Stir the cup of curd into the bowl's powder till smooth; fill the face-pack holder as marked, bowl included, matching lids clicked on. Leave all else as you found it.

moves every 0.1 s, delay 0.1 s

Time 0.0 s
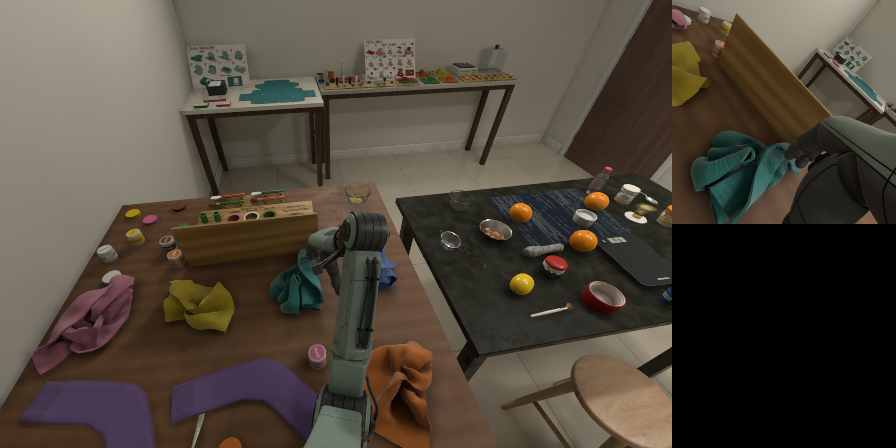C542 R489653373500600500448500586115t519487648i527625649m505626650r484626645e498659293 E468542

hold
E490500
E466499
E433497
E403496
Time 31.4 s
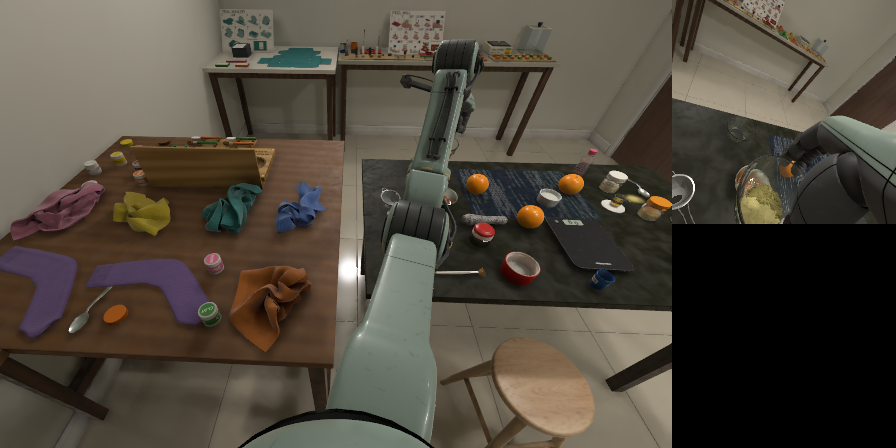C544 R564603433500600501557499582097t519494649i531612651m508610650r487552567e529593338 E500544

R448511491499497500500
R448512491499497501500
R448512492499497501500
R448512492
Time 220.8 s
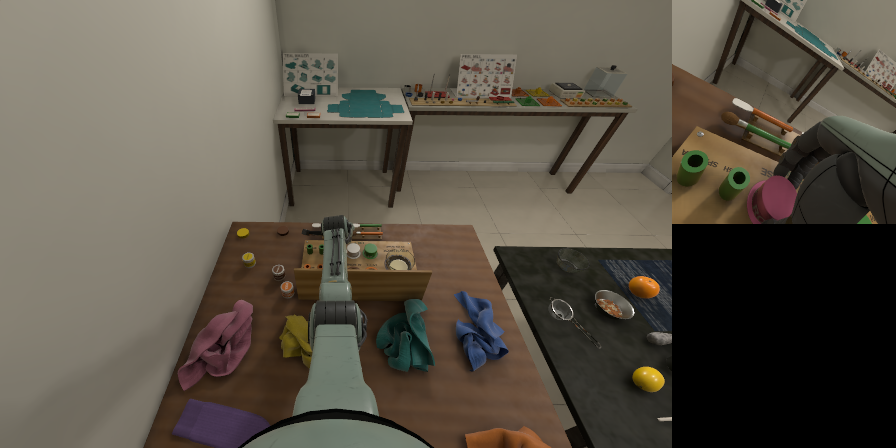C544 R497712435497600501526500597048t520521649i531588650m508587650r487551567e495639320 E500544

Rt500499500m500504500r500499506
Rr500499507
Rt500502500r500499506
Rr500499505
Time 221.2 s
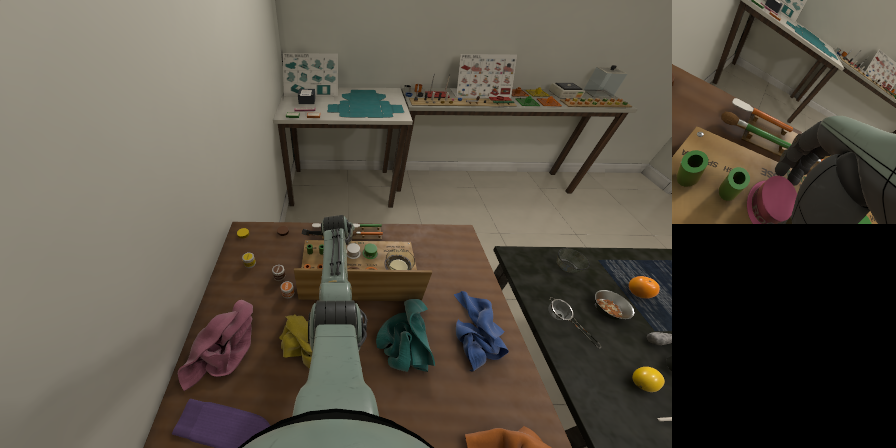C544 R497712435497600501526500597056t520518649i531593650m509593650r487549576e495639320 E500544

hold
hold
R500491500t499499500i500501500m500501500
R501480500
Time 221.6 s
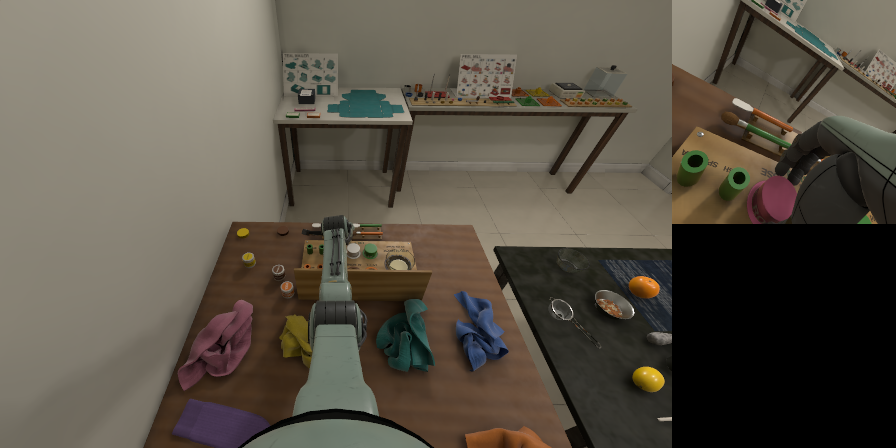C544 R497712435497600501526500597055t520519649i531593650m509593650r487548579e495639320 E500544

R504470497499500500500
R507464492499499500500
R511460487498498501500
R516458482498497501500
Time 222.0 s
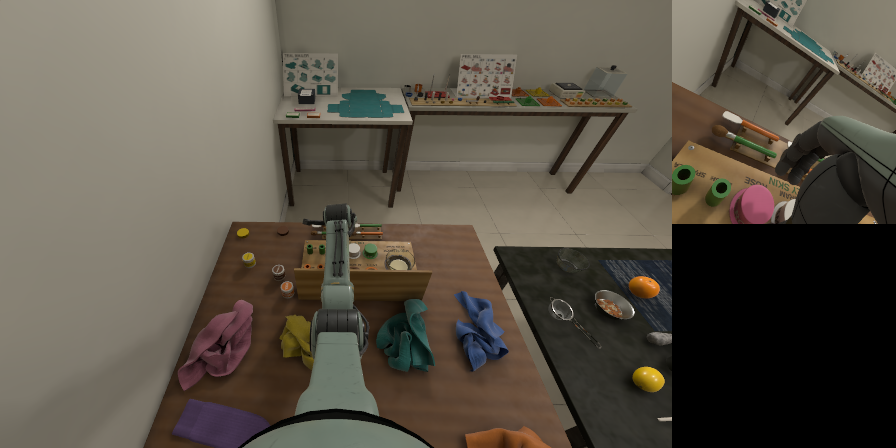C544 R499698433497600500525500597057t519518649i531594650m509594650r487548579e496642317 E500544

R518458479498497501500
R519460476497496501500
R520463472497495501500
R520467469497494501500
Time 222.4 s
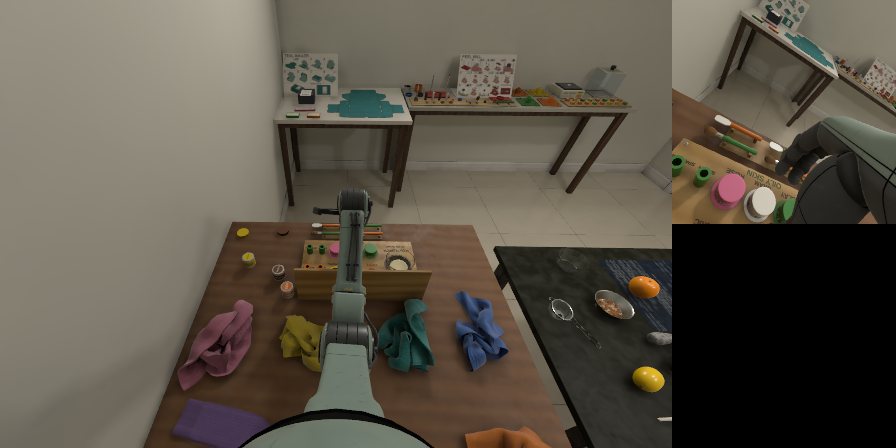C544 R507679423495600498520503598057t519518649i531594650m509594650r487548579e501646312 E500544

R521472464497493501500
R522477460497493501500
R520482457497492501500
R518486455498491501500
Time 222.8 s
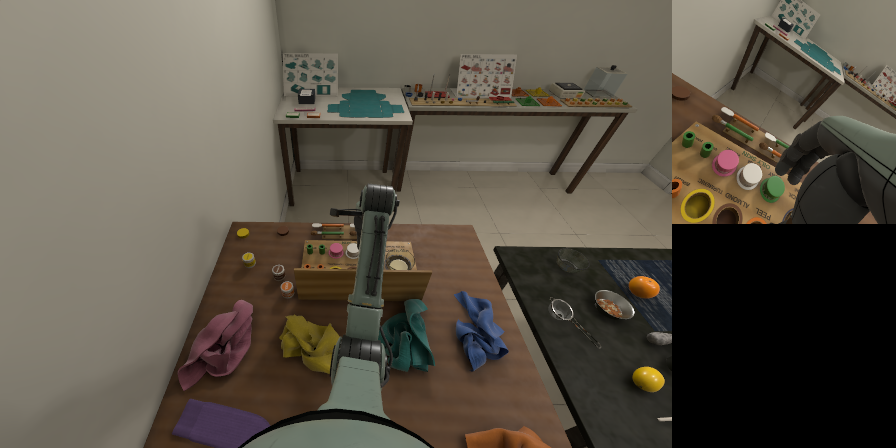C544 R516667406495600495510505599057t519518649i531594650m509594650r487548579e506651306 E500544

R516491453499490501500
R513496451499489500500
R510500450500488500500
R507505450500488500500
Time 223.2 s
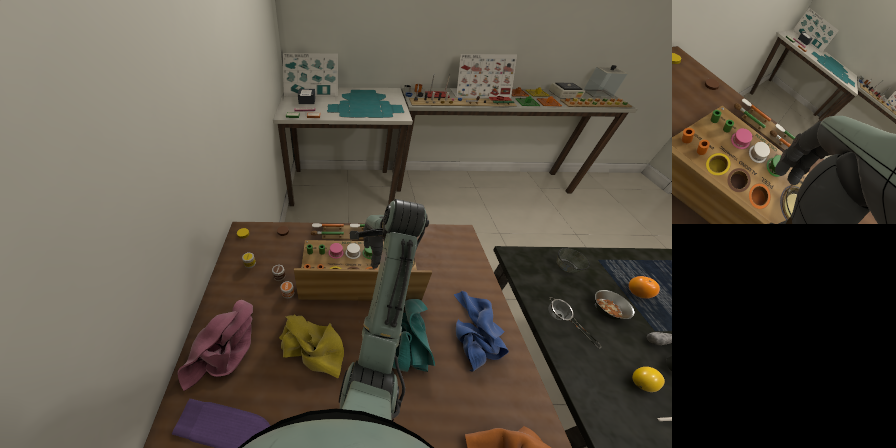C544 R522664385496600495494505600057t519518649i531594650m509594650r487548579e511657296 E500544

R505514451500488499500
R503522454501489499500
R501530458501489499500
R499534461501490499500
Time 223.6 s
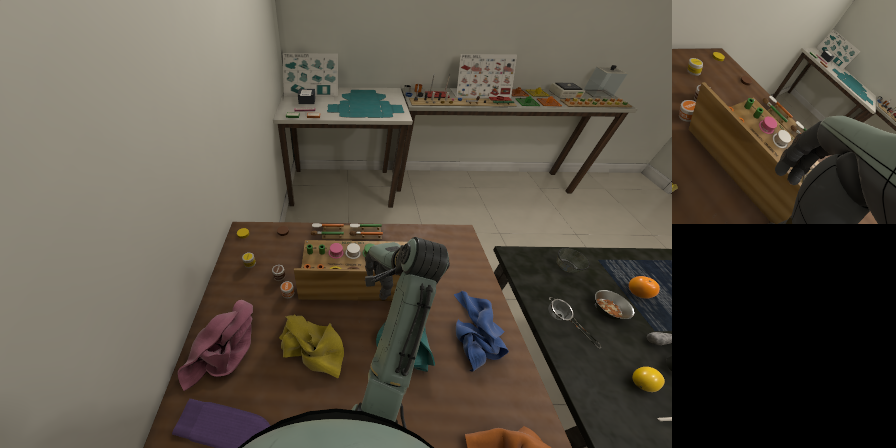C544 R524670364498600498477502597057t519518649i531594650m509594650r487548579e511666279 E500544

R499535467501492499500
R498534473501493499500
R498526481501495499500
R499517489500497500500
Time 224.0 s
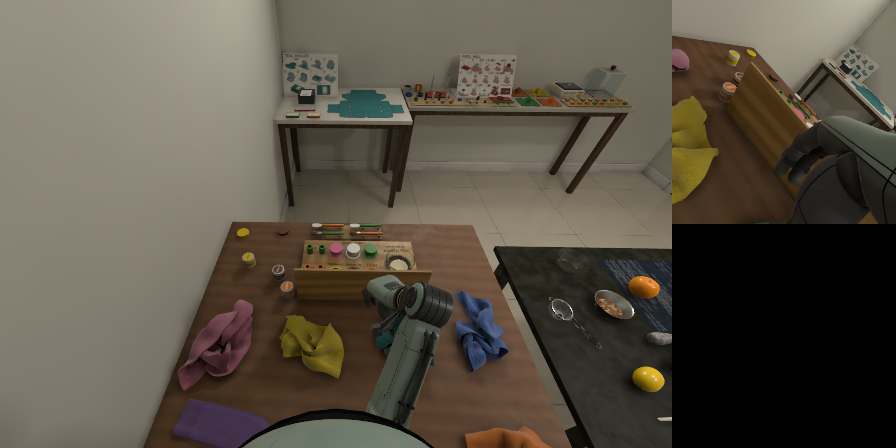C544 R524685351500600500465500594057t519518649i531594650m509594650r487548579e504671261 E500544

R500508495
hold
R500500500
hold
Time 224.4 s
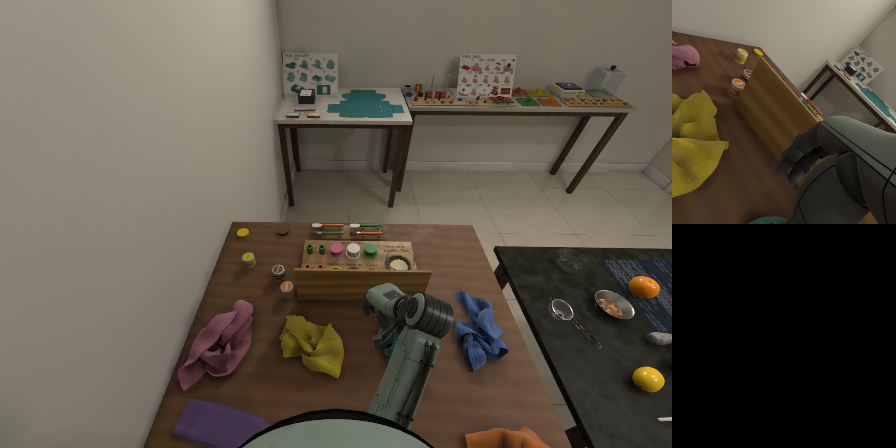C544 R524689349500600500464500593057t519518649i531594650m509594650r487548579e502672256 E500544

hold
B496500501
B488500504
B479500507
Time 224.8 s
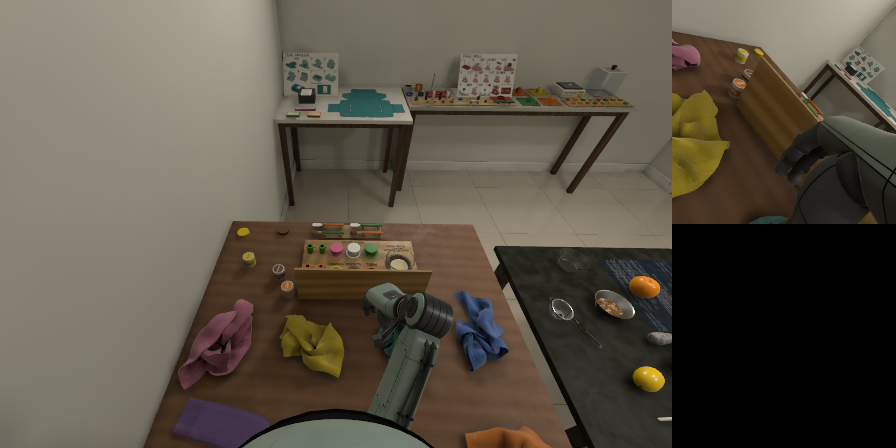C544 R524689348500600500464500593057t519518649i531594650m509594650r487548579e502672256 E500544

B471500509
B463500510
B457500512
B451499515
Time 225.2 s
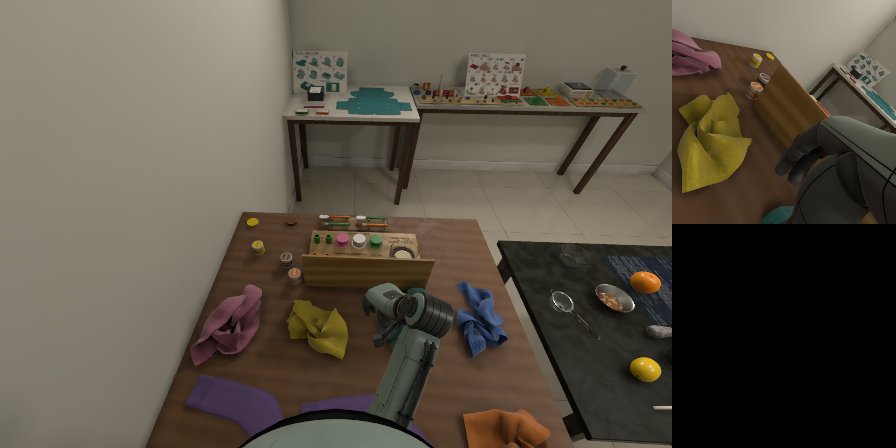C544 R524689348500600500464500593057t519518649i531594650m509594650r487548579e503672259 E500544

B447499517
B443499517
B441499517
B440499518
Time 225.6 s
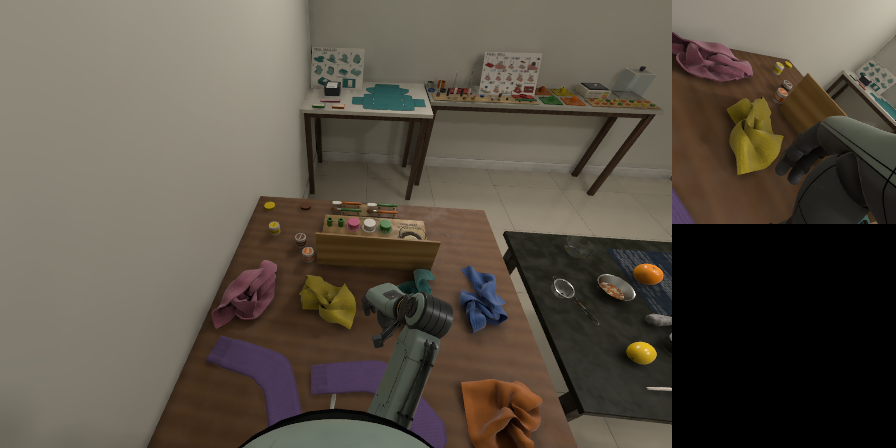C544 R524689349500600500464500593057t519518649i531594650m509594650r487548579e503672260 E500544

B441499518
B442499518
B444499517
B449499515
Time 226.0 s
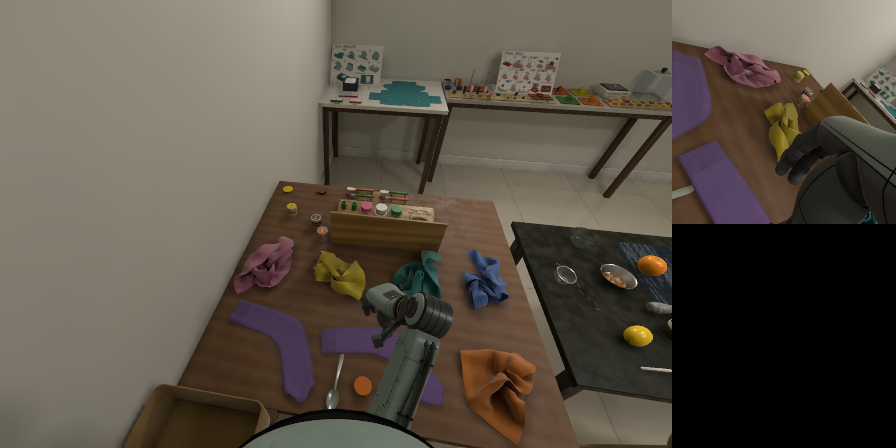C544 R524689349500600500464500593057t519518649i531594650m509594650r487548579e503672260 E500544

B454499514
B460500512
B466500509
B474500508
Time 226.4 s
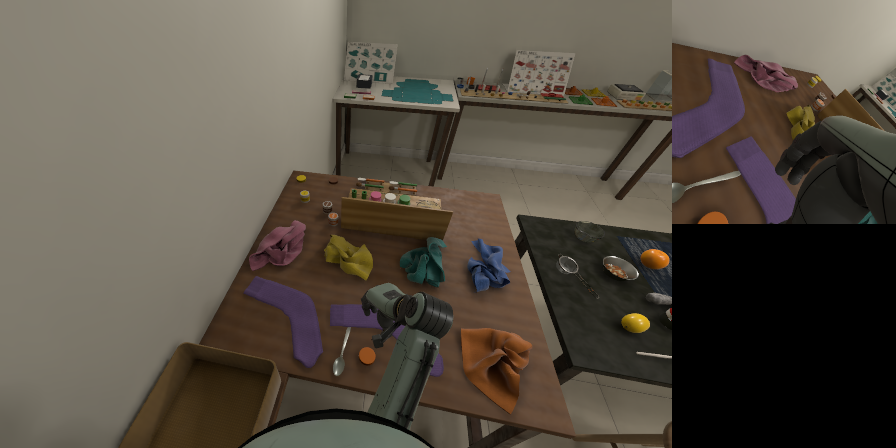C544 R524688349500600500464500593057t519518649i531594650m509594650r487548579e503672259 E500544

B482500507
B491500504
hold
hold
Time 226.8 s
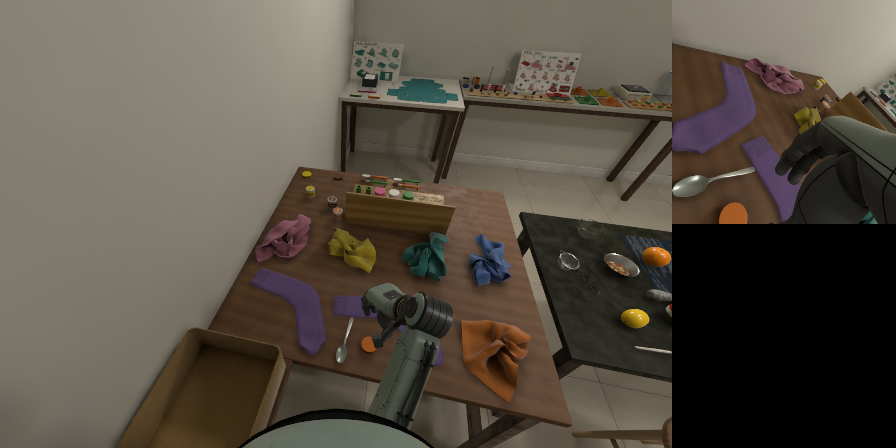C544 R524688349500600500464500593057t519518649i531594650m509594650r487548579e503672257 E500544

hold
hold
hold
R500502500
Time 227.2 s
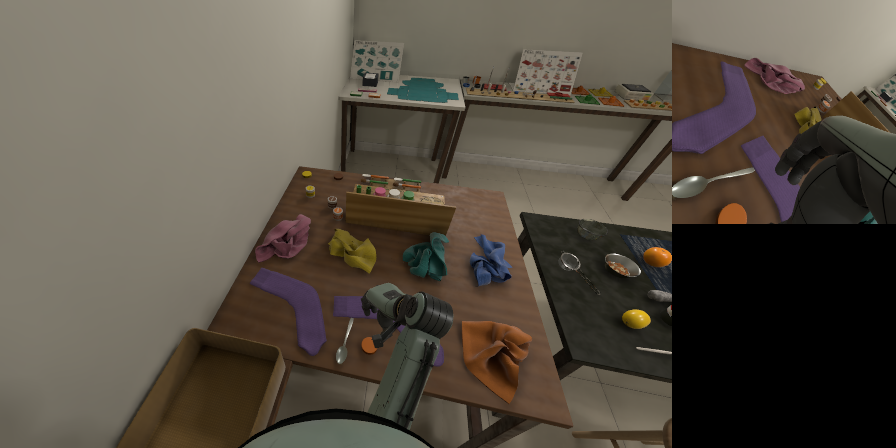C544 R524688349500600500464500593057t519518649i531594650m509594650r487548579e502672257 E500544

R500509501e500508500
R500517500e500517500
R500522499e499521499
R500524500e499520498
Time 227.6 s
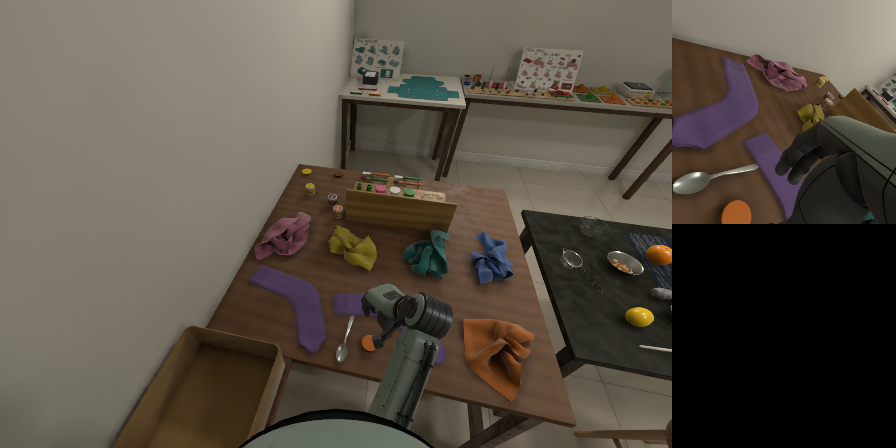C544 R524689348500600500464500593057t519518649i531594650m509594650r487548579e502671256 E500544

R500522500e499520499
R500520500e500520500
R500519500e500520500
R500516500e501520502
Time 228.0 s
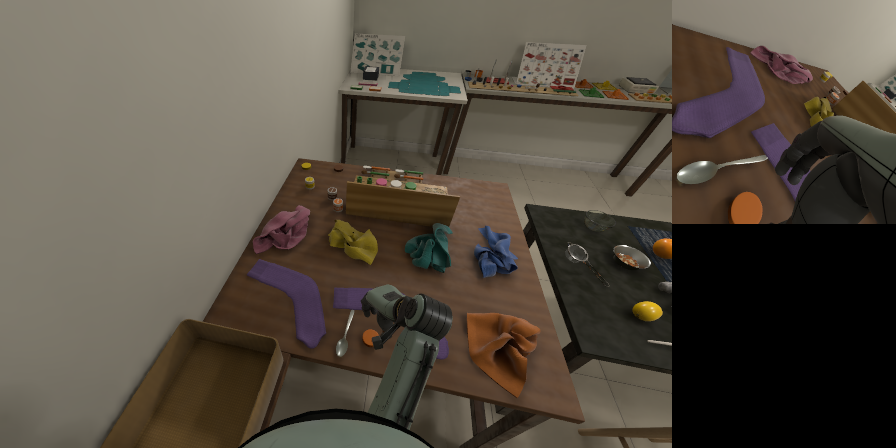C544 R524690349500600500464500593057t519518649i531594650m509594650r487548579e502671256 E500544

R500508500e502515503
hold
hold
hold
